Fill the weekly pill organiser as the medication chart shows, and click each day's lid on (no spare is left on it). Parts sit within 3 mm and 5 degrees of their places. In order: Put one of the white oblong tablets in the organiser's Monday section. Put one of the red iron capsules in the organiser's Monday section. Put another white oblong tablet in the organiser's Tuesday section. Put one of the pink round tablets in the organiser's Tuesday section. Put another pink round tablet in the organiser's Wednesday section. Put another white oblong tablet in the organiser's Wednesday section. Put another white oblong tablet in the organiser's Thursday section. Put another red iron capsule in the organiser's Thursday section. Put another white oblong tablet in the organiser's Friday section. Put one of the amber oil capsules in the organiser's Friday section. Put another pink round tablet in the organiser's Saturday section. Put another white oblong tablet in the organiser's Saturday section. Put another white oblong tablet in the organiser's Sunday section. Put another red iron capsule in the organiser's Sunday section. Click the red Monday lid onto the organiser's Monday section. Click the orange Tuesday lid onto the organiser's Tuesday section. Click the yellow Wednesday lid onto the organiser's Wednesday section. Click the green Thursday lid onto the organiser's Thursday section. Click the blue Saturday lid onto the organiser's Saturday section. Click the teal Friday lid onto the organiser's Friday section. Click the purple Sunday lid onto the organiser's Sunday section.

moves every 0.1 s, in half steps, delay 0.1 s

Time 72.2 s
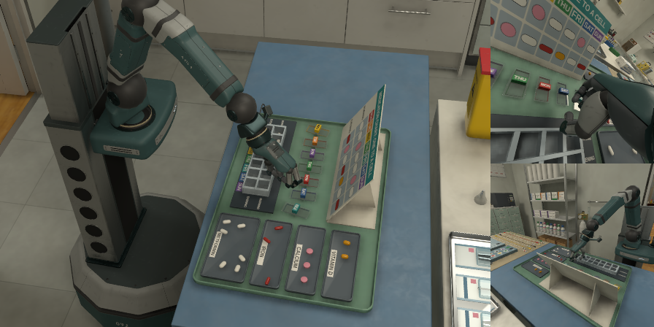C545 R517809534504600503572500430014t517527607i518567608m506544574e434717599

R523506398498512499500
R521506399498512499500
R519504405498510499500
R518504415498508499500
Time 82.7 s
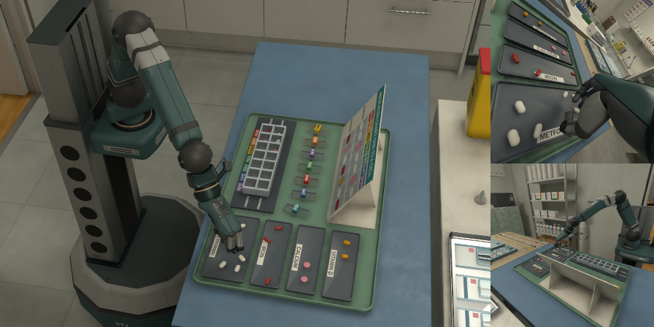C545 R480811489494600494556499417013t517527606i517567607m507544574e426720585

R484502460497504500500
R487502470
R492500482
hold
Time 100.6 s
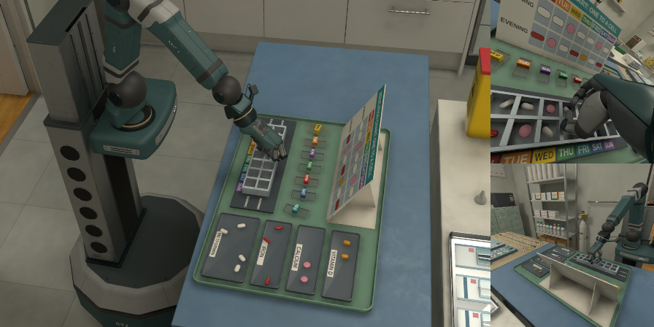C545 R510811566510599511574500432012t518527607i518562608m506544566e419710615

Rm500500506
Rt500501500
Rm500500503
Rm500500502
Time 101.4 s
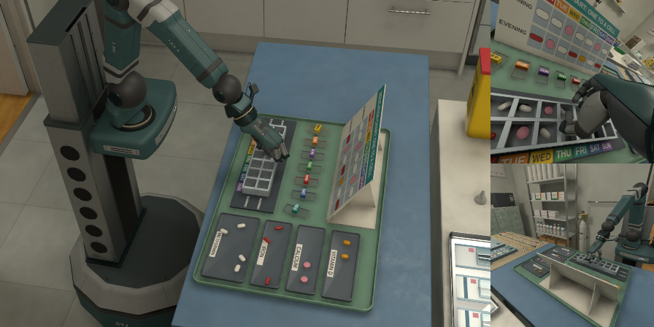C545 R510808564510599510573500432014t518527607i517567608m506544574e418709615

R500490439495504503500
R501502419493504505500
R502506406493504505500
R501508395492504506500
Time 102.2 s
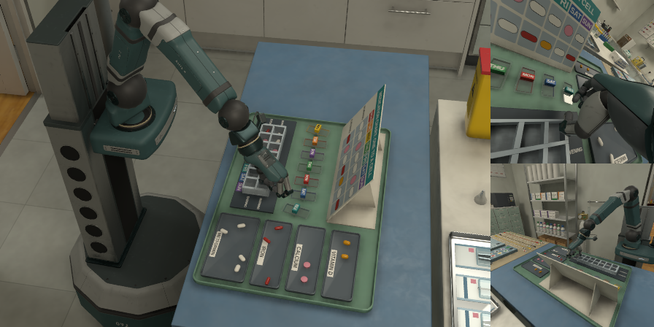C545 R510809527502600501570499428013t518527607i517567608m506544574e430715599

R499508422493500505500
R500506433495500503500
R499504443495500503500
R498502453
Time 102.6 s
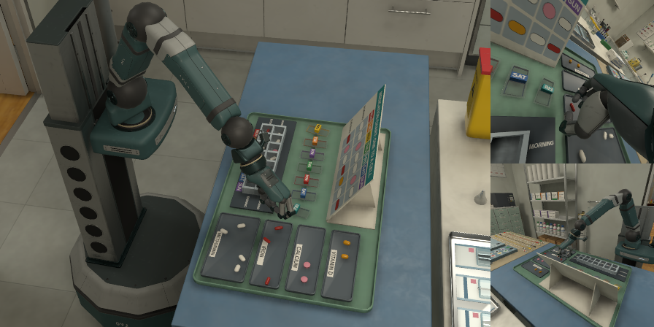C545 R511810514499600497570499428013t518527607i517567608m506544574e434719592

R499502465496500502500
R499502480
hold
R498500499
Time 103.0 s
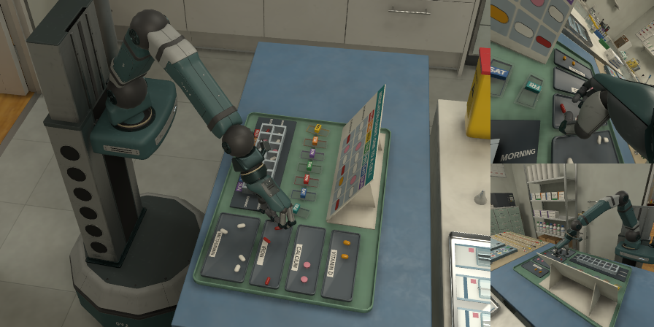C545 R510811508498600496570498429013t518527607i517567608m506544574e436721588

hold
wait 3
R504510498
R507522498
R507526498
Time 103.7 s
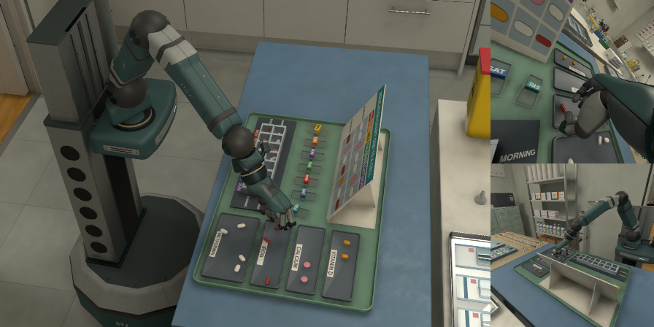C545 R511812507498600495570498429013t518527607i517567608m506544574e436722588

R504524498
R503520500500500500500
R501516498
R500508500
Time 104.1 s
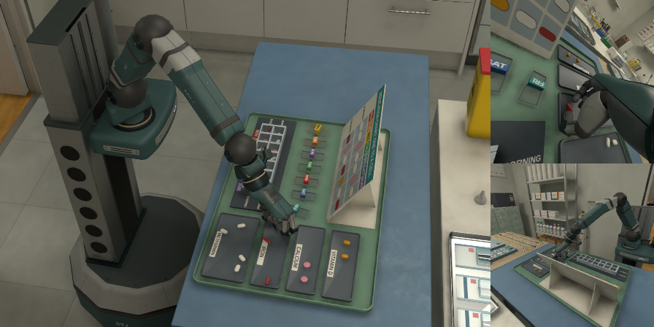C545 R512817507498600496570498429013t518527607i517567608m506544574e438724586

hold
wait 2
Rt500505500i501495500
hold
hold
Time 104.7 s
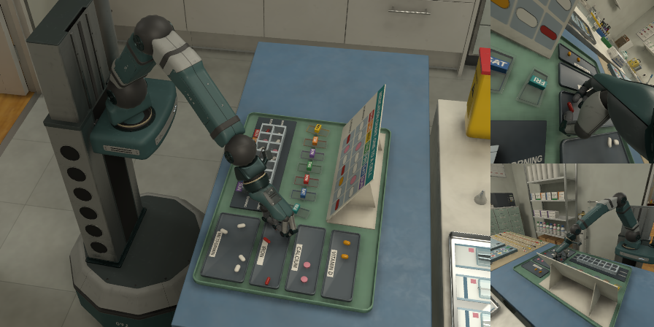C545 R512818507498600496570498429012t518528607i517566608m506544574e438724586

Ri500495500
Ri500495500
Rt500498500i500495500
Rt500496500i501495500
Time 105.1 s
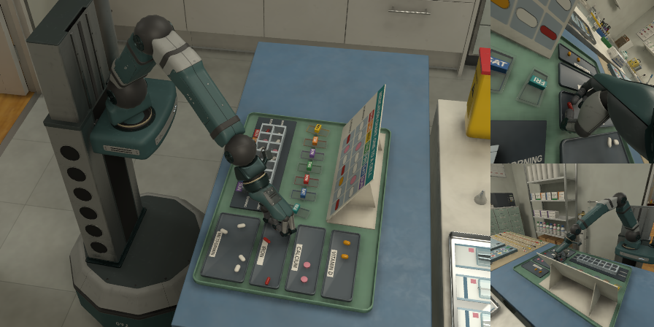C545 R512818507498600496570498429005t518532607i518560608m506544574e438724586

Ri501495500
Ri501495500
Rt500500499i500497500
Rt500503499i500499499m500500499
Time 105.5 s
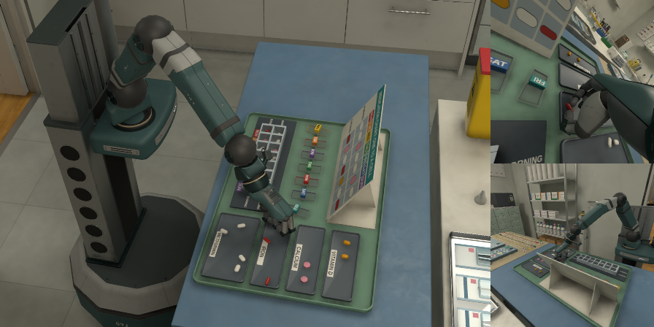C545 R512818507498600496570498429005t518529606i519553608m506544574e438724586

Rt500505499i500498498m500500497
hold
R500498500t500503499i500498499m500500497
R500494500t500503499i500497499m500500497
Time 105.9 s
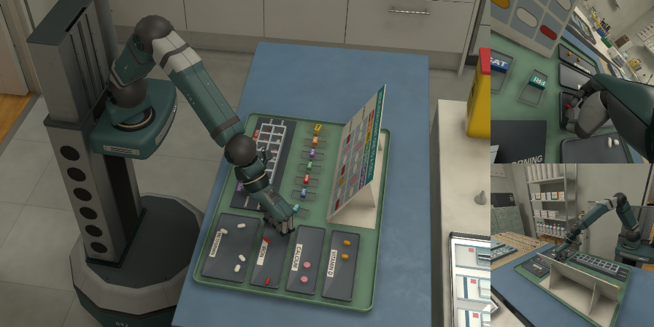C545 R512818507498600496570498429001t518532606i519552607m506544572e438724586

R500490500m500500497
R500486500m500500497
R500482500i501496498m500500497
R500478500
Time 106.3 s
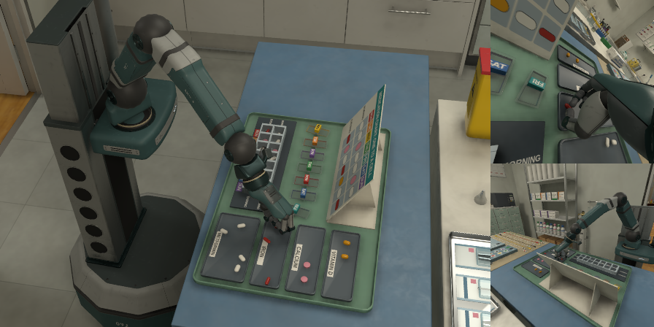C545 R512816507498600496570498429000t518534606i519553608m507544569e438723586

R500472500m500500497
R500476500
hold
hold
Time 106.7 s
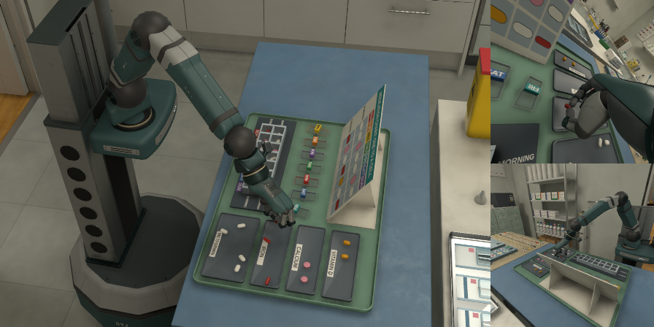C545 R512811507498600495570498429000t518534606i519553608m507544565e437722588

R500500500
hold
R493500508499498502500
R482500521497496500500
R471498536496496499500
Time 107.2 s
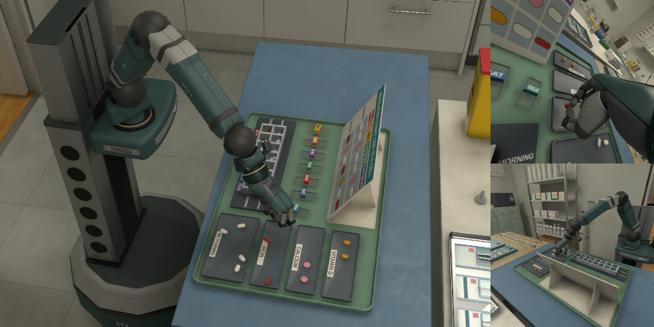C545 R511811507498600495571498429000t518534606i519553608m507544565e436722588

R461498548494494500500
R451500556493492502500
R444500565493492502500
R439498574492492501500
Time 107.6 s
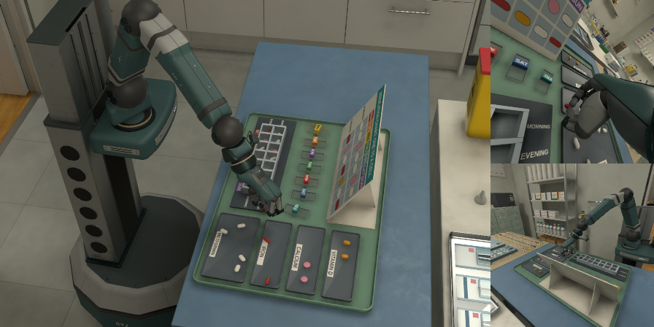C545 R502811518498599490574495433000t518534606i519553608m507544565e427714599

R433498580490490502500
R433500583490490502500
R436500585492488503500
R447498589493488502500
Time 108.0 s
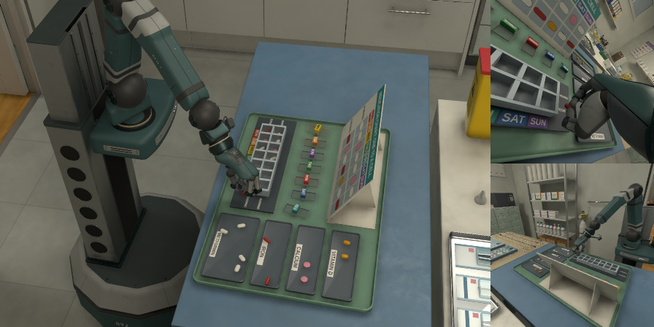C545 R489810533499599483578490438000t518534606i519553608m507544565e417710610

R460496595496486502500
R487494592503486503500
R523492581510486504500
R551492563513488503500
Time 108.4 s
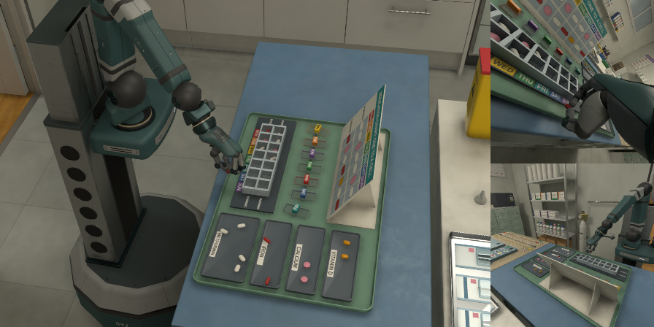C545 R481810552500598479584489446000t518534606i519553608m507544565e404708624

R566492546514490502500
R566492536514494502500
R559494530513496503500
R550500525511496502500
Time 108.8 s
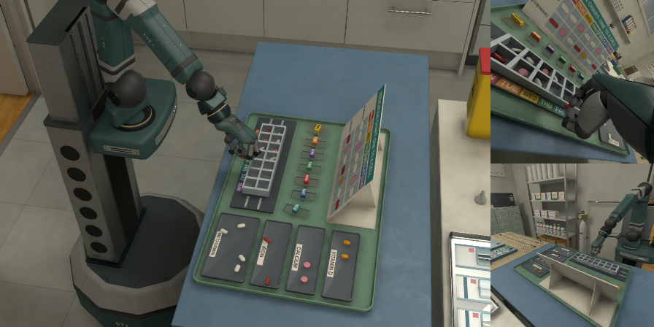C545 R493808563499599490588496452000t518534606i519553608m507544565e408708621

R541508520507498501500
R528514514506498500500
R513516509
R505512504
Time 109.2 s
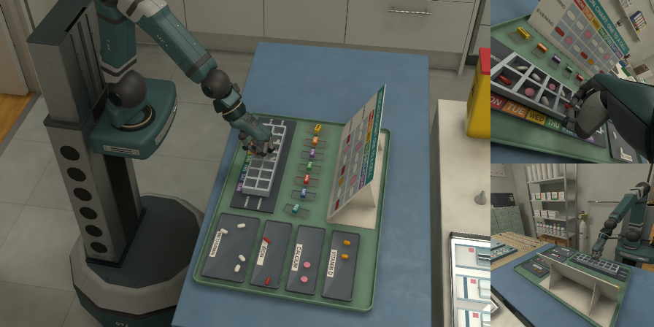C545 R500809566497600495588500453000t518534606i519553608m507544565e412709619

R502508501
hold
hold
hold
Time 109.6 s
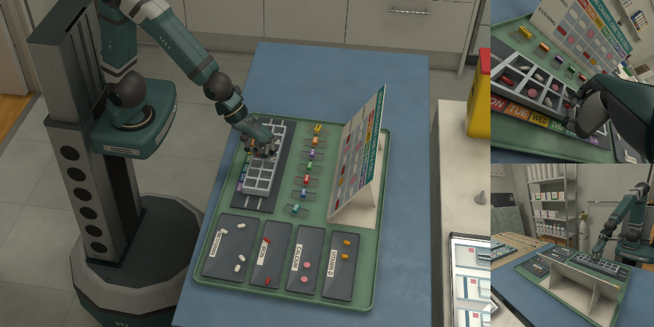C545 R501811567498600495588500453000t518534606i519553608m507544565e413709618

Rt500501499i500498499
Rt500501500i500499500
R500498500t500498500i500502500
Rt500495500i500505500
Rt500490500i499513500m500500502
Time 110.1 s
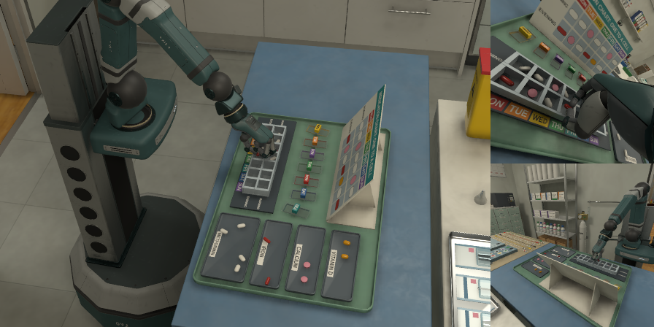C545 R501811567498600495588500453000t518534607i519553608m507544565e413709618

Rt500495501m500500506
Rt500499500i499508500
Ri499503500m500500506
Rm500500504
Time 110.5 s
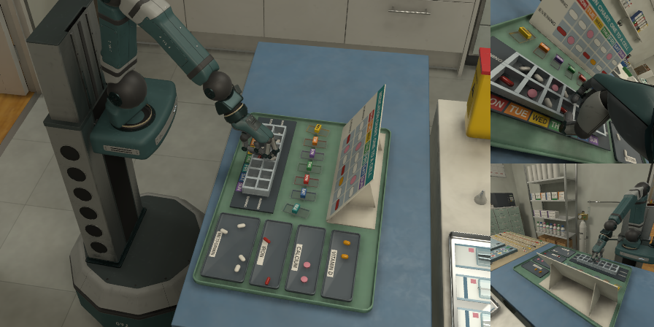C545 R501811567498600495588500453013t518527607i518566608m507544570e413709618

hold
R498492496500502500500m500500502
R496478489
R494476473500508500500
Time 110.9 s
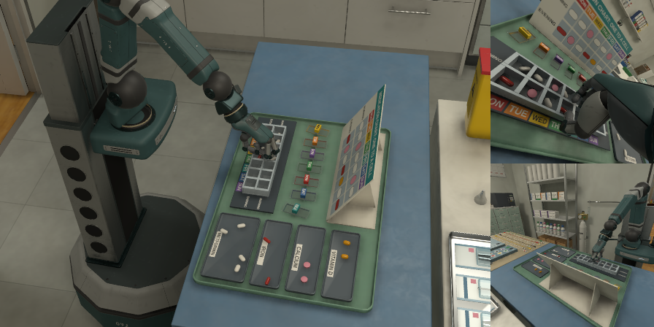C545 R501810567498600495588500453012t518528607i518566608m507544573e413709618

R488484450501514498500
R482496429501520498500
R478504412501524498500
R475508401501526498500
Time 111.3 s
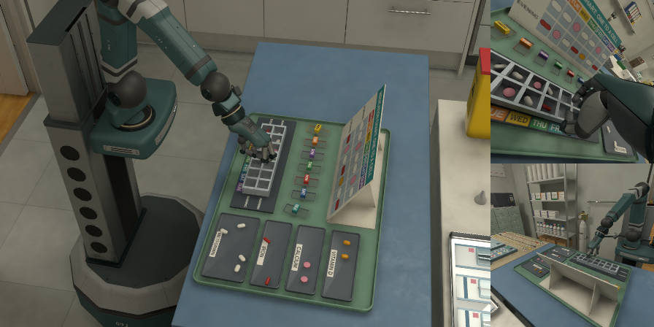C545 R499807557498600496584499445012t518528607i518566608m507544574e413709617

R471510393501528498500
R470510392500526497500
R472508398500524497500
R474508408500522497500
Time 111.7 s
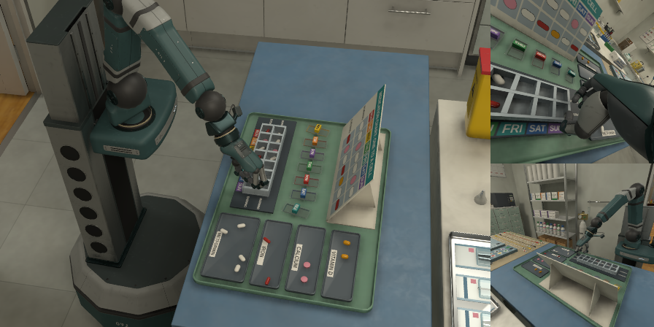C545 R493809534499600498570499429012t518528607i518566608m507544574e420711607

R476508415500518497500
R478506428500516497500
R480504438500514497500
R484504449498510499500
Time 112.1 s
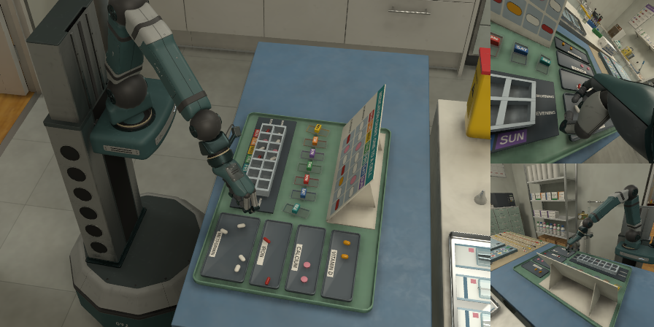C545 R489811519501600499561499421012t518528607i518566608m507544574e423713601

R487504457498508499500
R491502471
R495500488500502500500
hold
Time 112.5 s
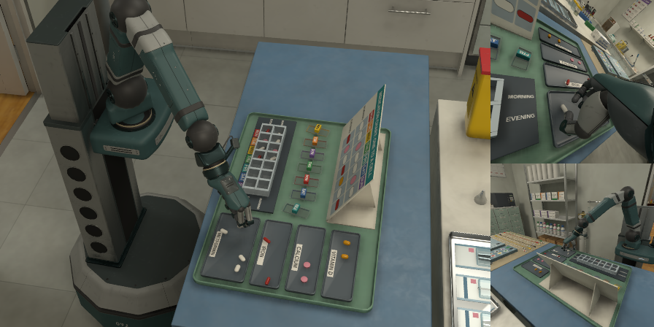C545 R487811510501600499556498417012t518528607i518566608m507544574e424715596

hold
hold
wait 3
R503508500499496502500
R507516498496492505500
